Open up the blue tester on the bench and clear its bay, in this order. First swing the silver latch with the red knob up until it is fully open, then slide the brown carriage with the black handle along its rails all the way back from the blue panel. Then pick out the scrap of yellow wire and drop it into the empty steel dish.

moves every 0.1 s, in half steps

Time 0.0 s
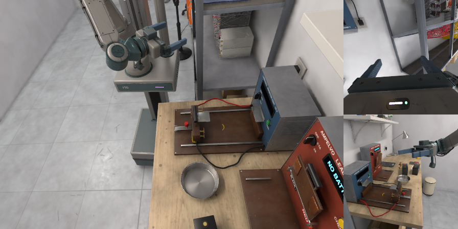C551 R494595424579508561440485579110e415552459

R500500500500500500460
R498508496494496502460
R497522488482492505460
R496536478473490508460
R494548471469486510500
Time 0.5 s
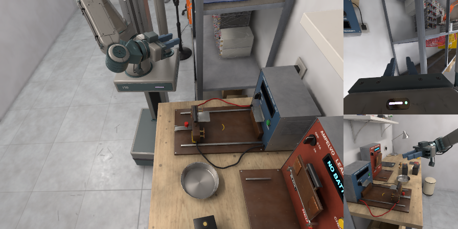C551 R493601420574520564436494576030e414554455

R495556465469486510500
R495558463469486510500
R493558463467486509500
R493558465467486509500
R495560463467486509500
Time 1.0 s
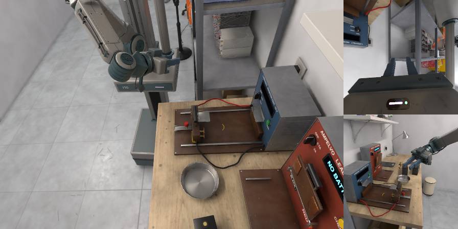C551 R491617410562545564426509566030e413559444

R495560463467486509500
R495560465467486509500
R495560465467486509500
R495558465467486509500
R495560465469486510500e506510480
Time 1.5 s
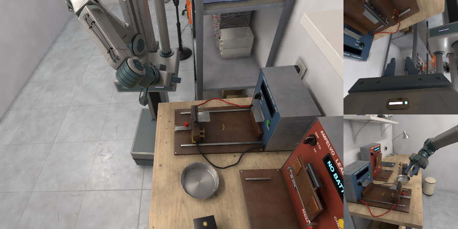C551 R490633400549568554416520551030e416562437

R497560466467486509500e505510482
R497560466467486509500
R496560470467486509500
R498560470467486509500
R498562470467486509500
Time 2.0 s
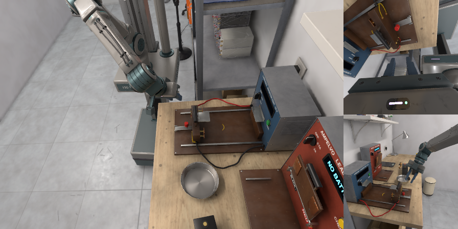C551 R489650391536586536409525532030e419564433

R500562472467486507500
R502562474467486509500
R502560476467486509500
R504558480467486509500
R505552484467486509500
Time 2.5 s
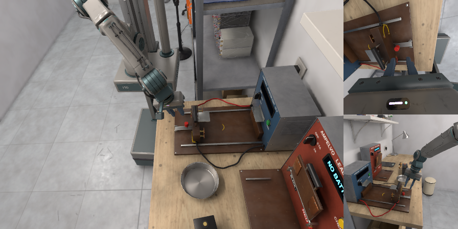C551 R490667384525596512403524511030e424564432

R505540490471488508500
R502526494477490506500
R500514496486494503500
hold
R500500500
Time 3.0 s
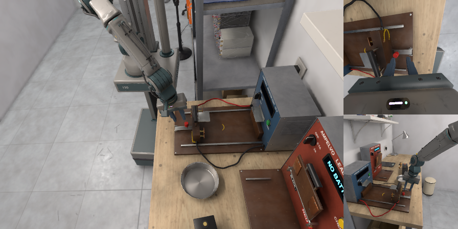C551 R491672383521598499402521502030e429563433

hold
hold
R516516499499500508500
R530534498499500514500
R532548498499500512500
R518550499
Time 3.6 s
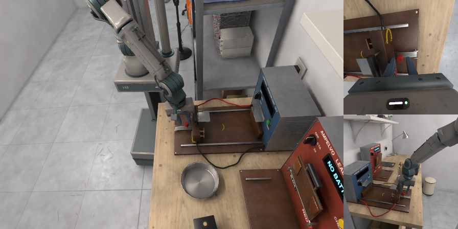C551 R496680383514599499401514502030e437566429

R506540500e512520477
R502528500e503514484
R500514500e503506492
R500504500e500502498
hold
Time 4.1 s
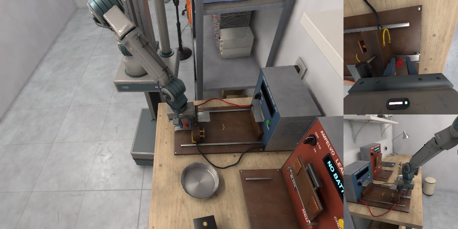C551 R497685383514599499401514502030e438569425

R500500500500500500470
hold
hold
R494500502
R492498501500500500500
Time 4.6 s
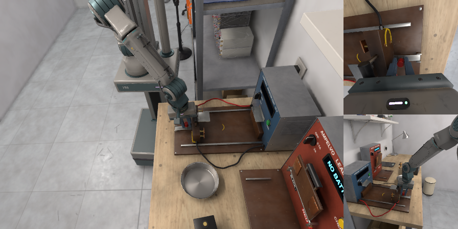C551 R498685383514599499401514502019e439569426

R486492501
R476484502
R468478502
R464482501500502500513
R446470502494502500500
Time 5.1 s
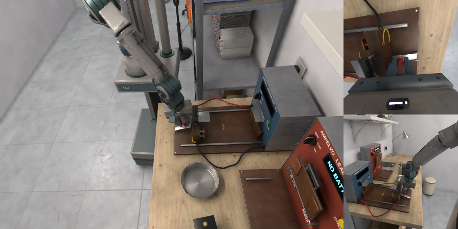C551 R493681383518598498402518502031e434567428

R430462503486504495500
R428478502479504492500
R432496501475506492500
R442508503476506494500
R450516502482504497500
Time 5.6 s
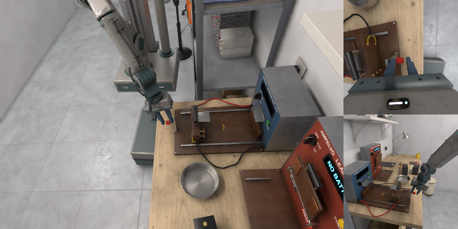C551 R476678383525594477403526502030e425558442

R474512502490502499500
hold
hold
R496504500
R494506500
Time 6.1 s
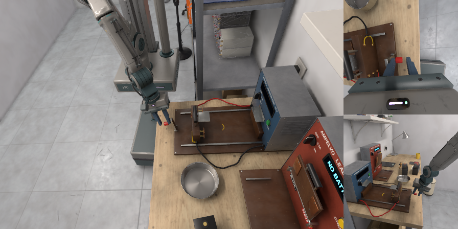C551 R474678383525593474404527501031e425557444

R494506500
hold
hold
R492482505
R489456511
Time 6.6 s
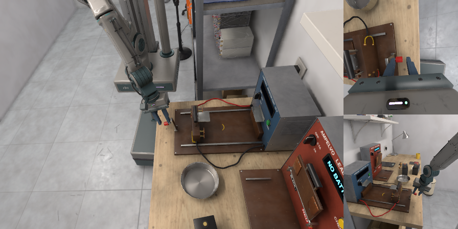C551 R473676384525593474404526502030e424557445

R503432514500500504500
R527426514500500504514
R558436506500500504500
R574448502500500504500
R584464499500500504500e531502490
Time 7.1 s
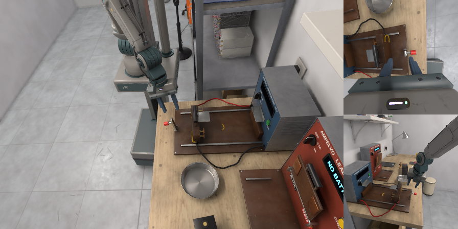C551 R485659386522594474403523502044e429551457

R591478495500500504500
R585492493500500504500
R575502494
R555508494500500502500
R533508494
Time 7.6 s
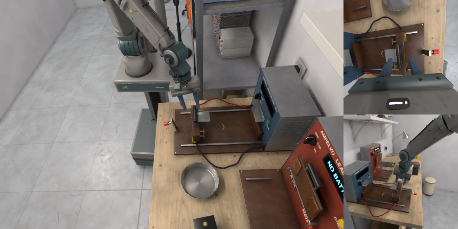C551 R505658385519595474402520502044e438555449

R514504497
R504500500
hold
hold
hold
R500514496
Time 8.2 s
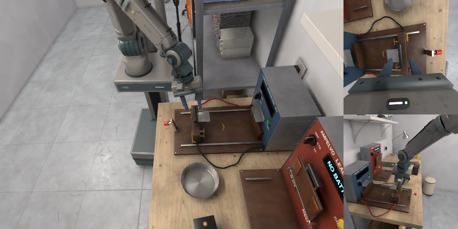C551 R506659385519594473402520502044e439555447

R505528492
R507536490
R507536490
R506528494
R504518494
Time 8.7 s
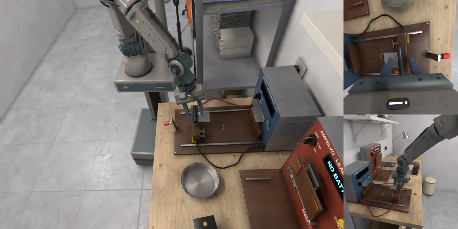C551 R508667382519595474402520502044e442559441

R500508498
R498502500
hold
R500500500500500500460
R500500500500500500460
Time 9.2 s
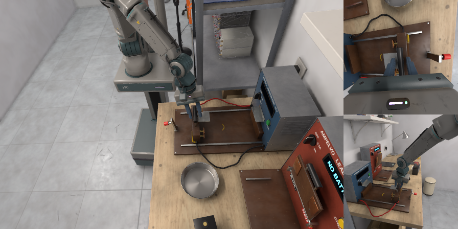C551 R508668382519594473402520502016e443559441

R500500500500500500470
hold
R498500500
R492498499
R480498500
R464498501
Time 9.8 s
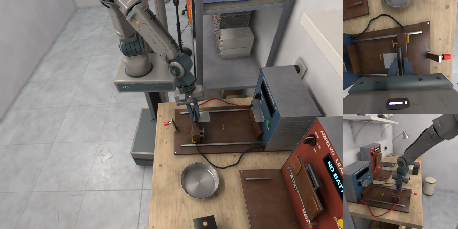C551 R507668382520594473402521502015e442559441

R450498502
R446498502500500502500
R446498502
R452498500
R460498501
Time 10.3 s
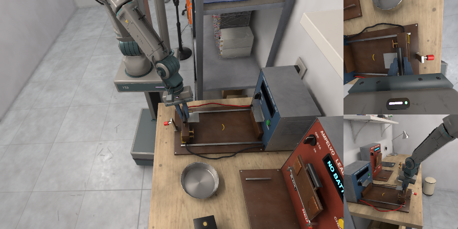C551 R496668382520594473402521501015e436557444

R470498502
R478498500
R484498501
hold
hold
